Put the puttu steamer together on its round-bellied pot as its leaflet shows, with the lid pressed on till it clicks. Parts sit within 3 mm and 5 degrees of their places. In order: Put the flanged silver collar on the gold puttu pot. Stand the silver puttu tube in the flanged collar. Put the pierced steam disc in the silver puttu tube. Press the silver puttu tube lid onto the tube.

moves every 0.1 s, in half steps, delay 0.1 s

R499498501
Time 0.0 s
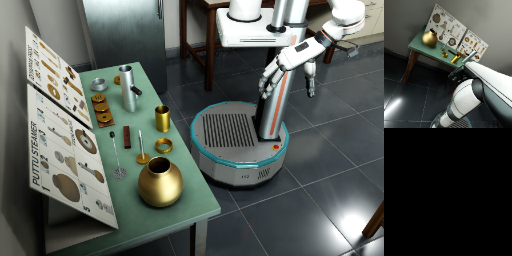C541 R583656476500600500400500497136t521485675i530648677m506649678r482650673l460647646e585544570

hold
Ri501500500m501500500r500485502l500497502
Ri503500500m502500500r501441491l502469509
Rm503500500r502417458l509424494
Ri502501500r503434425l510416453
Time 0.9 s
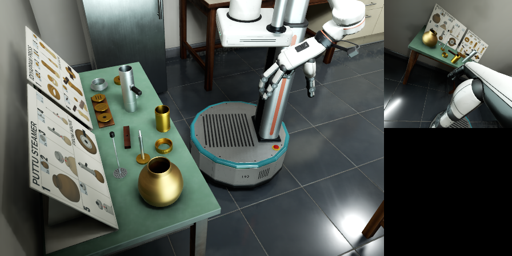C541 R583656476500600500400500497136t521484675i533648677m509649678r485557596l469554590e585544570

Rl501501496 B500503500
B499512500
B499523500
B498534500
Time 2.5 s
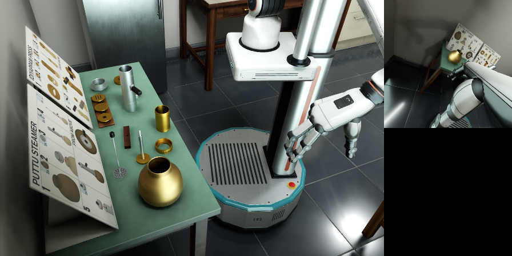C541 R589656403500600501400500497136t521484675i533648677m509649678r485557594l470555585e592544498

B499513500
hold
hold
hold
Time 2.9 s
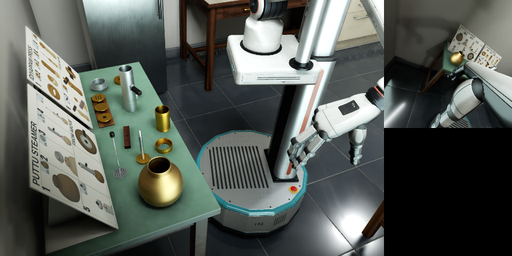C541 R590655398500600500400500497136t521484675i533648677m509649678r485557594l470555585e592544491

hold
R476498501t500503501i500497501m500497500
R449496506t500508502i500491501m500492500
R422496516500502500500t500512501i501488500m500488500
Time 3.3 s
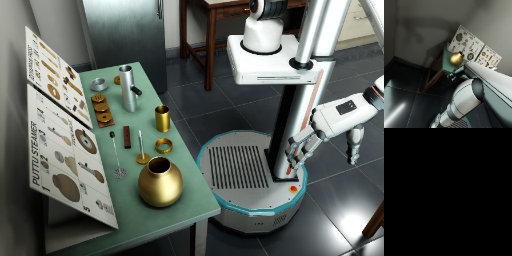C541 R587655398500600500400500497136t521486676i533645678m509647678r485557594l470555585e592544492

R408496527500504500500t500512500i501491499m500488500
R403494541500508500500t500510499i500491499m500488500
R407492554500510500500t500510500i500488500m500488500
R411492564499510501500t500513500i500487500m500488500
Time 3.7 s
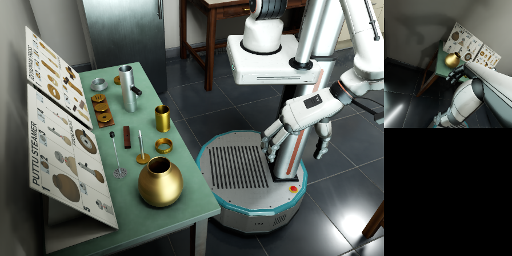C541 R567655405501600500400501501107t522502676i534630678m509631678r485557594l470555585e583538496

R417494570500512503500t500507500i500499500m500495500
R421492574500512503500t500509500i500497500m500497500r500501499l500500499
R422492575501512501500t500501500i500497500m500498500r500501500l501500500
R422490578501514501500t500503500i500495500m500495500r500500501
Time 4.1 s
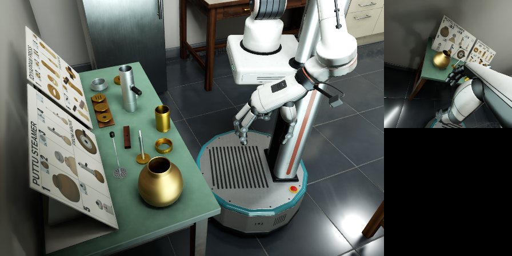C541 R549654420501600499400501509087t522514677i534622678m509622678r486557593l469555584e576530505

R425490578503514503500t500508500i500496500r501500500l501500499
R427490579503514503500t501520499i499491500m500491499r500500496l500500497
R425490581501514501500t500502500i500498500m500498500r499500500l500501500
R425488581500514503500t499493500i500502500m500501500r500500502l500500501
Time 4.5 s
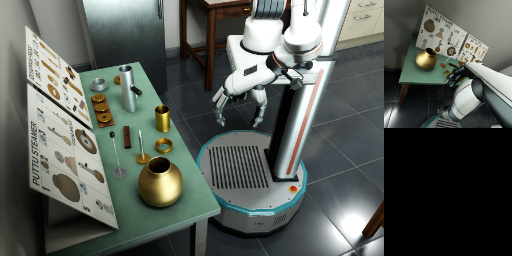C541 R533652437501600500402501519065t522527676i533613678m509614677r486557591l470555583e570524516

R427486579501514504500t499489500
R428484581503514503500m500502500
R429484579503514503500
R429484579503514503500
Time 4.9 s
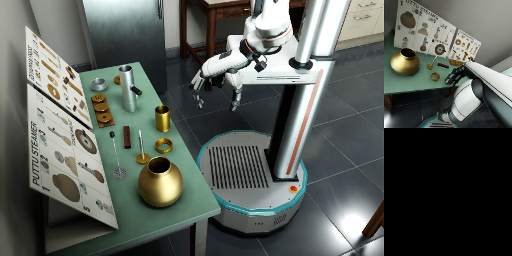C541 R517649454500600500404500528080t521516676i533617678m509617678r486557594l470555584e566520527

R429484579503512503500
R431482581501512501500
R430482585500514503500
R429482582501512504500
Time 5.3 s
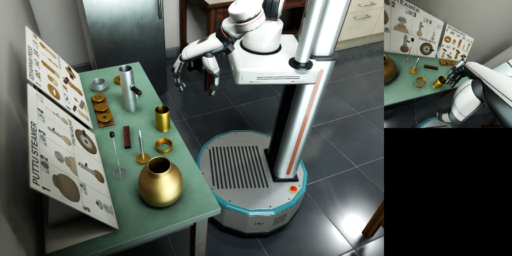C541 R502646472501600499407501537080t521516676i533617678m509617678r486557594l470555584e565518538

R429482582503512503500
R429484579503512503500
R429486579501510504500
R428488581503510506500
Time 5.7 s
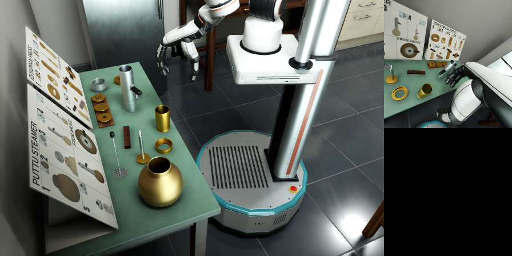C541 R486643490501600499410501544080t521516676i533617678m509617678r486557594l470555584e566517546

R428488581504510504500
R425492578503510503500
R424496577501510504500
R422502575501508504500
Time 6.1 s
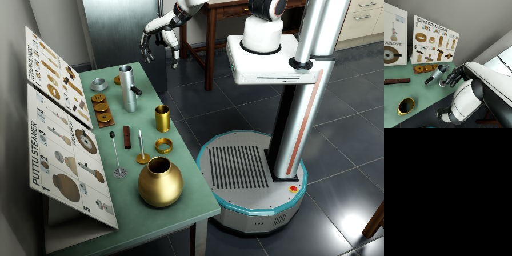C541 R470641507500600500414500550080t521516676i533617678m509617678r486557594l470555584e566516548

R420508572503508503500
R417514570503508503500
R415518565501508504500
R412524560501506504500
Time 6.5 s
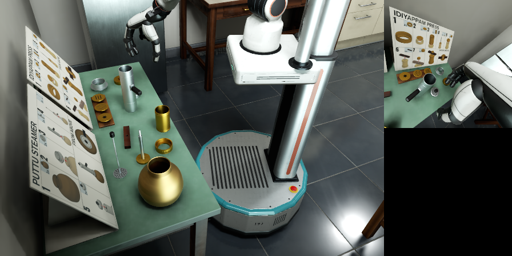C541 R453644522501600500416501555080t521516676i533617678m509617678r486557594l470555584e558517546

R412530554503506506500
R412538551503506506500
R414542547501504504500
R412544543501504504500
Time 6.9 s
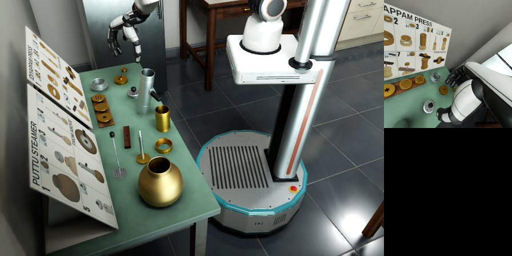C541 R434651534500600500419500558080t521516676i533617678m509618678r486557594l470555584e542521543

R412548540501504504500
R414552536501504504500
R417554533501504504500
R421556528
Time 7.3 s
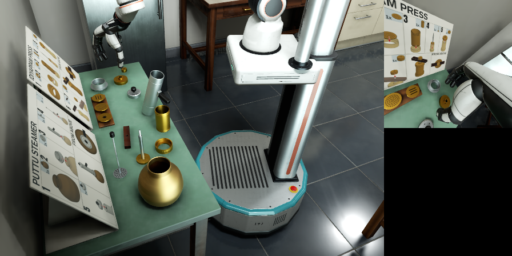C541 R415663543501600500420500560080t521516676i533617678m509618678r486557594l470555584e524530543

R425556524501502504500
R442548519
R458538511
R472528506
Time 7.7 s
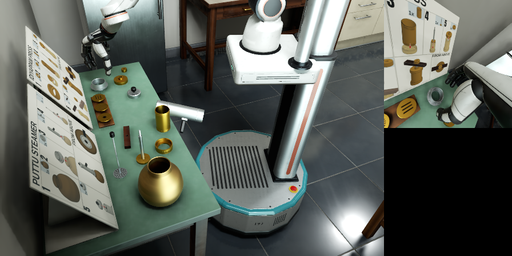C541 R401674548501600500421500561080t521516676i533617678m509618678r486557594l470555584e509542543

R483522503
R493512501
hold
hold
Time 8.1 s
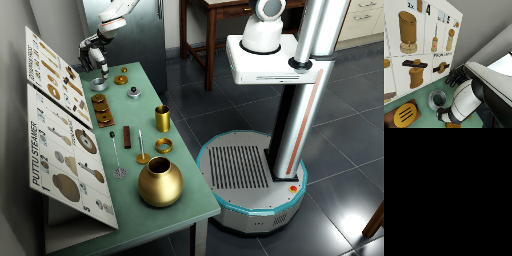C541 R397679548499600501421499561080t521516676i533617678m509618678r486557594l470555584e504547543

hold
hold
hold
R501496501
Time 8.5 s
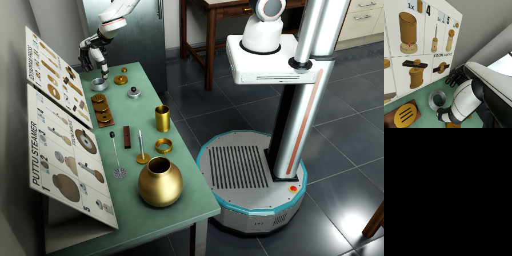C541 R397679548499600501421499561080t521516676i533617678m509618678r486557594l470555584e504547543

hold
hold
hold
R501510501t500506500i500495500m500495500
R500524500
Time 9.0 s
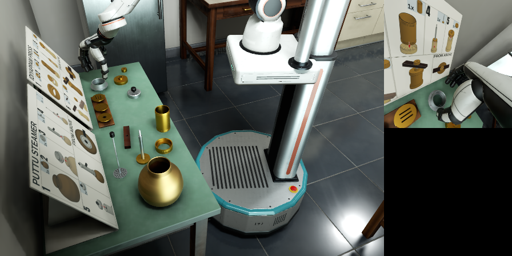C541 R397678548499600501421499561080t521516676i533617678m509618678r486557594l470555584e504547543

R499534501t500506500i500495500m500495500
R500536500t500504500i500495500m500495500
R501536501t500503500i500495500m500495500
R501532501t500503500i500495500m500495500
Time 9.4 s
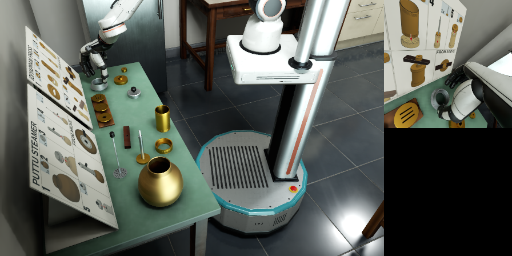C541 R397685548499600501421499561067t521523676i533611678m509611678r486557594l470555584e501551542

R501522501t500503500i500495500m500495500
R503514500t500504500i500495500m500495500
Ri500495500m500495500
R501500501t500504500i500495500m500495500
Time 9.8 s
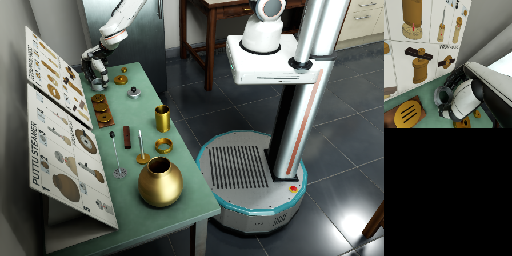C541 R397691548499600501421499561056t521526676i533604678m509604678r486557594l470555584e499554542

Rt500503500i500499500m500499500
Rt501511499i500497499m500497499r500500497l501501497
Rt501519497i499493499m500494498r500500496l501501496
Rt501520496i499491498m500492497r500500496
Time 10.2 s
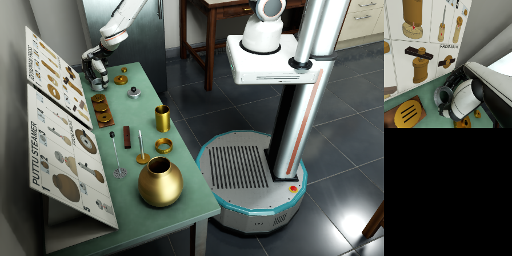C541 R397691548499600501421499561052t522528677i534602678m509602678r486557592l470556583e499554542

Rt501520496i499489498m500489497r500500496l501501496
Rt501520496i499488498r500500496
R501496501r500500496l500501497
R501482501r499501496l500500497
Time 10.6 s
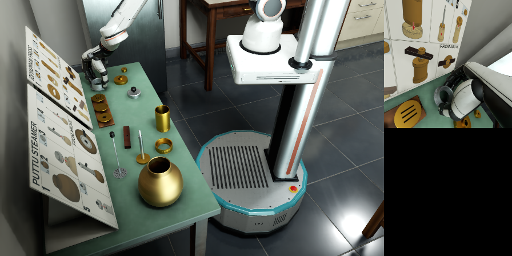C541 R397691548499600501421498561051t522529676i534601678m509602678r486557587l470557578e499554542

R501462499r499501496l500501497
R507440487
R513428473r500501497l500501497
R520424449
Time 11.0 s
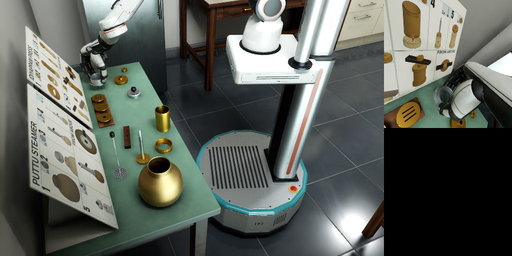C541 R397682546498600501421498561051t522529677i534601678m509601678r486558583l469558575e502550542

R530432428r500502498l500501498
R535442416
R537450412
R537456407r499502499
